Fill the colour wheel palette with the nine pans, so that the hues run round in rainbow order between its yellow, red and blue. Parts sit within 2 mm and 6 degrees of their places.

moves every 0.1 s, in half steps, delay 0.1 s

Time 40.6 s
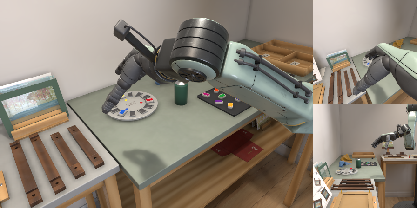C533 R475562368431571517512488598115t519487648i527625649m505626650r484626645e588568343

hold
R500504500
R500516500e500516500
R500530500e500532500
R500542500e500540500
R500550500e504542501
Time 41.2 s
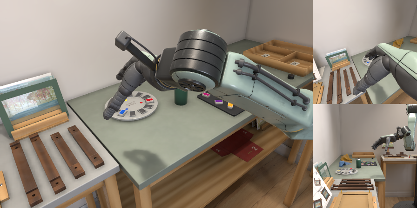C533 R475569368431571517512488598115t519487648i527625649m505626650r484626645e588573343

R500550500e504542501
R500542500e502542501
R502538501e500540500
R502536501e500540500
R500540500e500540500
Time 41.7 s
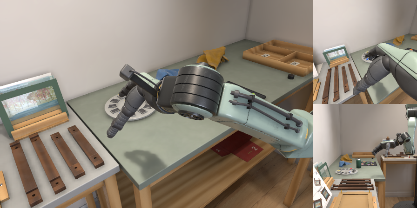C533 R475580368431571517512488598115t519487648i527625649m505626650r484626645e589583344

R500540500e498540499
R500540500e498540499
R500538500e498540499
R500532500e496540499
R500520500e494532498
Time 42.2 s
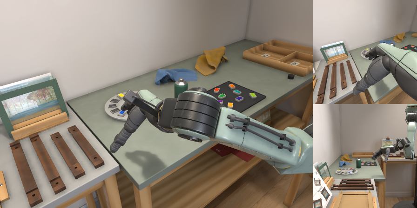C533 R475592368431571517512488598115t519487648i527625649m505626650r484626645e589596343

hold
hold
hold
hold
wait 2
Ri498500500m500485500r500494501
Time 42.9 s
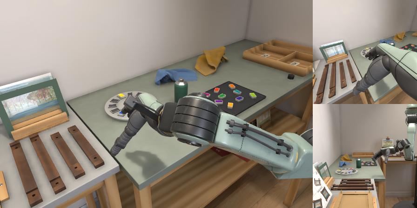C533 R475592368431571517512488598115t519487648i527625649m505626650r484626645e588598343

Ri495500500m500453488r500468498
Ri493500499m502433460r501430472
Rm503446443r503431442
Rm503474454r506461442
Rr503490465
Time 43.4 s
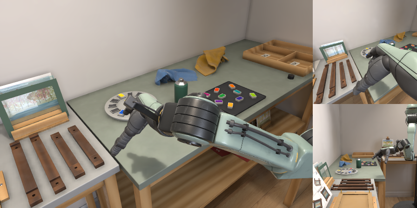C533 R475592368431571517512488598084t519487647i520625648m507555603r487551604e588598343

Rm500499493r500498489
Rm500500498r500500494
hold
Ri500498501
R510500507498502499500t500504501i499490502
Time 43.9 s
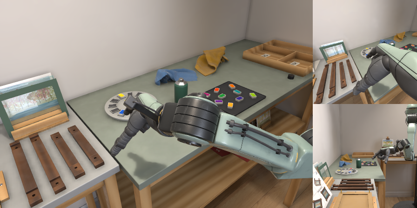C533 R475592368431571517512488598083t520487647i520625648m508553590r487549581e588598343

R521500518498506499500t500507501i499486502
R538500533497510498500t500510501i500486501
R554500545494512495500t500510500i500490499
R567500555492514494500t500510500i500490499
R573502562493518492500t500511500i500490494
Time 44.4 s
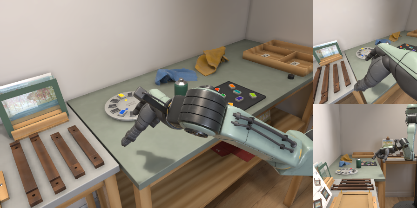C533 R483592374434573519518491598064t520497649i520608650m508553590r487549580e592599345

R575502566493520492500t500510500i501490489
R575504566493520492500t500510495i502490484
R577504565493520492500t500511488i502491486
R578504566493520492500t501510484i502491492
R577506567493520492500t501508485i501491497
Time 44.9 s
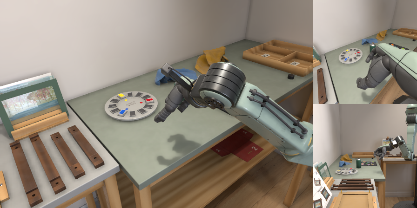C533 R506593394443579525536497593035t520516641i522589632m508553590r487549580e603601349

R577506567493520492500t502508490i501497499
R577508567492520491500t501509496i500497500
R575508566492520491500t500502501i500499500
R577510565494520491500t500502502i501493498m500500498r500500498
R578512566494520491500t500496499i500499500m499500500r500499500
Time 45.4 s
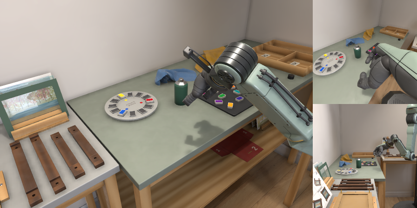C533 R526595411453584527550501586021t522527629i523583631m508553590r487549580e607601350

R577512567493520492500t501500498m500500501
R577514567493522492500t500504498m500500501r500500501
R575516566493522492500
R575518566493520492500i500499500
R574520568494520491500t501506498i501493497m500500498r500500498
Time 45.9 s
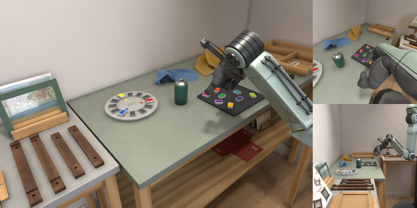C533 R547599429463589528565503576019t522529629i523581631m508553590r487548580e610601351

R574522568494520491500t500501500i500501500m500499500r499500500
R574526565493520492500i500502500m500500501
R574530565493520492500m500500501r500500501
R571536563494518491500
R567544560496516492500
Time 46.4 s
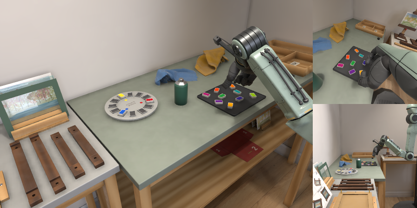C533 R569606446474593527578504562016t522531628i523581630m508552590r486549580e609601354

R556552552496510495500
R541556538500504497500
R528550523
R512540511
R504528505
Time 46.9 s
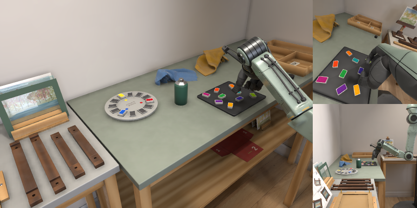C533 R583620458479595525582503556017t522531628i523582630m508552590r487549580e610601355

R500518503
R500510500
hold
R498502499
hold
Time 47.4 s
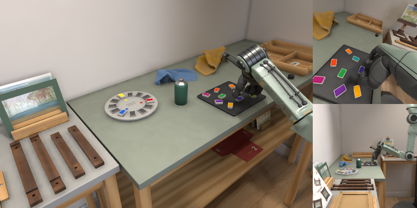C533 R583625459480594526583502556017t522531628i523582630m508552590r487549580e611601353

hold
R500502503
R499508504
R500516507
R498522506
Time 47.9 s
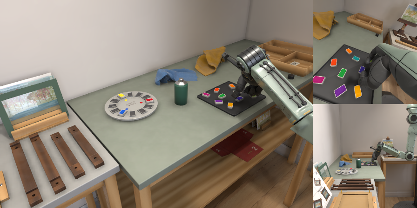C533 R583626459480594526583502556017t522531628i523582630m508552590r487549580e611601353

R499524504
R499518502
R500512500
R500508500
hold
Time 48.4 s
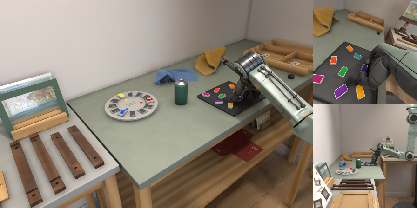C533 R583631460480594526583502556017t522531628i523582630m508552590r487549580e611601353

hold
Rt500501500i500499500
Rt500505500i500496500
hold
Ri500496500
Rt500499500i500500501
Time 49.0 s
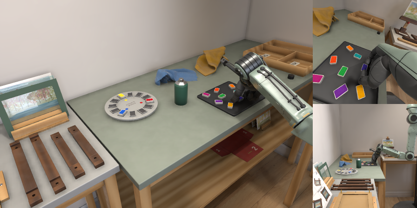C533 R583631460480594526583502556012t522535629i523579630m508552590r487549580e612601352

Rt500499499i500498499m500500499r500500499
R500502500m500500496r500500496
Rt500501500i500497499
Rm500500496r500500496
Ri500498500m500500496r500500497
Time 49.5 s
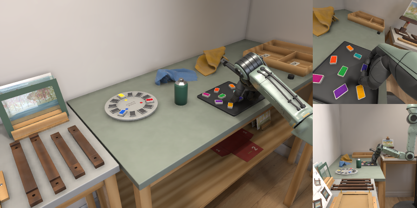C533 R583631460480594526583502556012t522533629i523577630m508552586r487549576e612601352

Rt500503499r500501497
R500500500i500498500m500500497
R500498500
R500494500
R500486497
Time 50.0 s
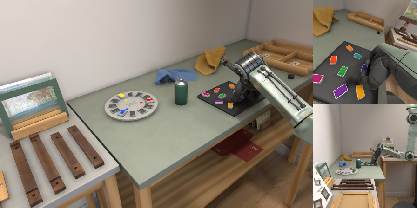C533 R583631460480594526583502556012t522534629i523578631m508552581r487550573e612601352

R498476493
R490462480500496500500
R479450467500492500500
R459446455500484500500
R437448448500476500500
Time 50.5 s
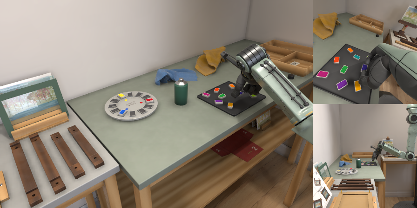C533 R579621455478594525580502560012t522534629i523578631m508552581r487550573e612601352

R423458450500472500500
R415466454499470502500
R407474458499470502500
R403480463499470502500
R399486468499470502500
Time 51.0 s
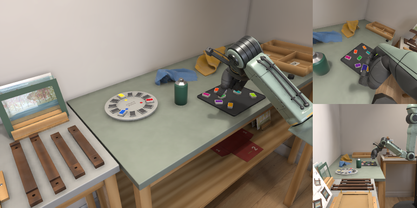C533 R554611441472594519560502580012t522534629i523578631m508552581r487550573e609601353

R399488472499470502500
R398492476499470502500
R396494480499470502500
R393498483499472502500
R394502486499472502500
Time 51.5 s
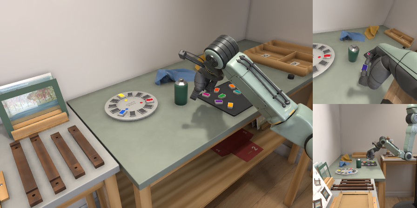C533 R528609435469594511538502592012t522534629i523578631m508552581r487550573e601600357

R394506488500470503500
R395508494500470503500
R394512498499470502500
R393516503499472502500
R394522508500472503500
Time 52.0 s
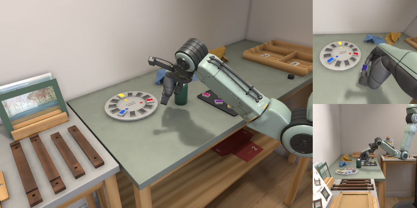C533 R500611432467594502512502599012t522534629i523578631m508552581r487550573e588597363

R399528515500472503500
R409536522500474503500
R420544530500478503500
R444548528500486503500
R468546523
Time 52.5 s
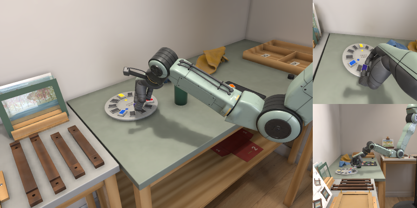C533 R475620437467594494489503599012t522534629i523578631m508552581r487550573e575591370

R488534516
R497520508500500503500
R500510503t501502499i501497498r500500499
R502506501
hold
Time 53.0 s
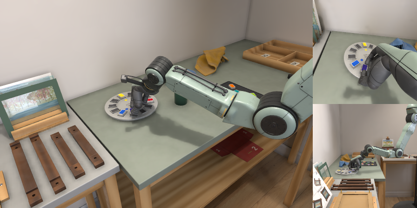C533 R472627440466594493488502599012t522534629i523578631m508552581r487550572e573590372

hold
hold
R500504500500502500500
R500506503
R500508503500502500500
R502508501
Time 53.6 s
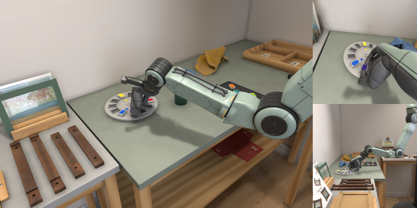C533 R472628440466594494489503599012t523534629i524578630m508552581r487550572e573590372

R501508498
R500506500
Rt500501500i500499500
R500498500t500499500i500501500
hold
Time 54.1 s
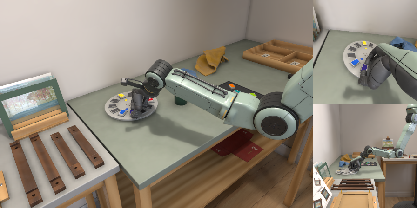C533 R472629440465594494489502599012t523534629i524577630m508552581r487550572e573590372

Rt500498500i500502500
Rt500498500i500503500m500500503r500499503
Ri499503500m500500506r500499505
Rm500500506r500499506
R500498500m500500505
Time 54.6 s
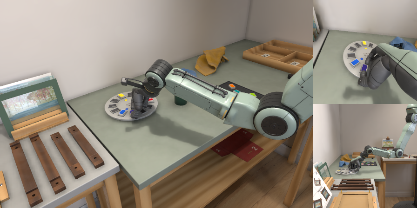C533 R472629440465594494489502599016t523531629i524581630m508552584r487549575e573590372

R500494500r500500503
R502486497
R508476489500502500500
R524468475500504500500
R543462465500506500500
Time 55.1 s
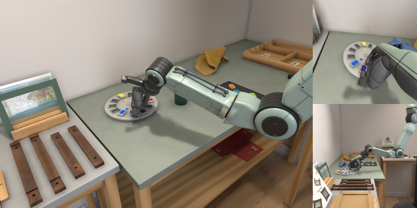C533 R473626439465594494490502599016t523531629i523581630m508552589r487548579e574590371

R569464461500508500500
R589470464498512499500
R600478472498514499500
R606484482500514497500
R608490488500514497500
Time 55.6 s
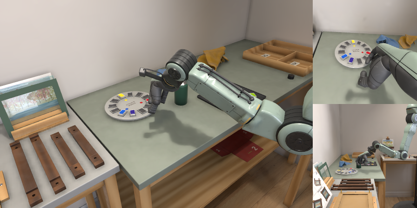C533 R493617430464593498499502600016t523531629i523582630m508552589r487548579e587597363

R608494496498514499500
R609496501498514499500
R609498504500514497500
R607502510501514498500
R608504516500514500500
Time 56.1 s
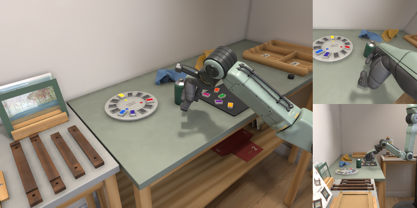C533 R522615429465594502513502599016t523531629i523582630m508552589r487548579e606601354

R607506520498514499500
R604508525500516497500
R602514531501516498500
R600518537501514498500
R591524545501514498500
